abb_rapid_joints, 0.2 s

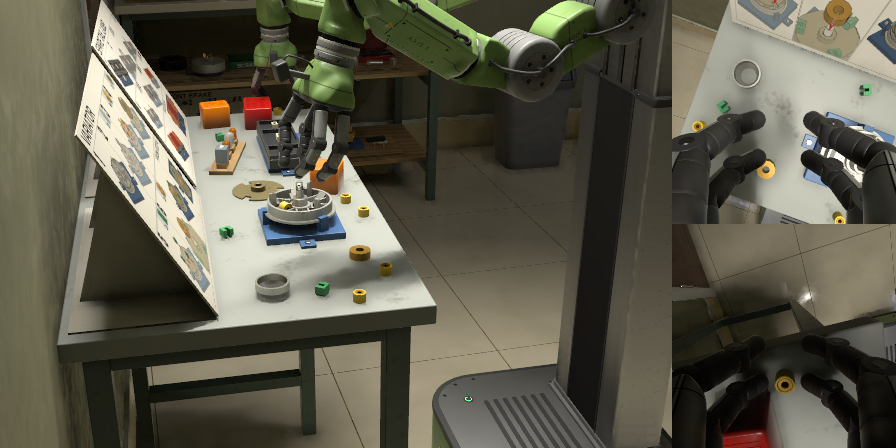R joints 28 7 48 43 136 119 -56, 507 -447 17, -2 -7 -100, -97 23 0, 28, tips 18 -22 147, 18 22 146, -18 22 147, -18 -22 147. L joints 12 -5 58 70 131 129 -130, 571 310 151, 32 11 -94, 32 -95 0, 30, tips 18 23 147, 18 -23 147, -18 -23 147, -18 23 147. Torso joints 760. Base. Camera 761 1532 605, -17 -90 -40, -98 19 -1
T_ROB_R: MoveAbsJ [28.4,7.3,47.9,42.7,135.6,119.3,-56.3], vmax, fine, tool0;
T_ROB_R: g_MoveTo 27.7;
T_ROB_R: Set_thumb [18.4,-21.7,146.8];
T_ROB_R: Set_index [18.4,22.0,146.5];
T_ROB_R: Set_middle [-18.4,22.0,146.6];
T_ROB_R: Set_ring [-18.4,-21.9,146.8];
T_ROB_L: MoveAbsJ [11.9,-5.4,57.9,70.1,131.4,128.8,-130.3], vmax, fine, tool0;
T_ROB_L: g_MoveTo 29.9;
T_ROB_L: Set_thumb [18.4,22.9,146.9];
T_ROB_L: Set_index [18.4,-23.0,146.6];
T_ROB_L: Set_middle [-18.4,-23.0,146.6];
T_ROB_L: Set_ring [-18.4,23.0,146.6];
Set_torso [759.8];
Set_base [0.0,0.0,0.0];

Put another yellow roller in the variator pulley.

T_ROB_R: g_MoveTo 18.6;
T_ROB_R: Set_thumb [18.4,-16.7,146.8];
T_ROB_R: Set_index [18.4,17.0,146.5];
T_ROB_R: Set_middle [-18.4,17.0,146.6];
T_ROB_R: Set_ring [-18.4,-16.9,146.8];
T_ROB_L: g_MoveTo 30.2;
T_ROB_L: Set_thumb [18.4,22.7,146.3];
T_ROB_L: Set_index [18.4,-23.4,146.6];
T_ROB_L: Set_middle [-18.4,-23.4,146.6];
T_ROB_L: Set_ring [-18.4,23.4,146.7];
Set_base [0.0,0.1,0.0];
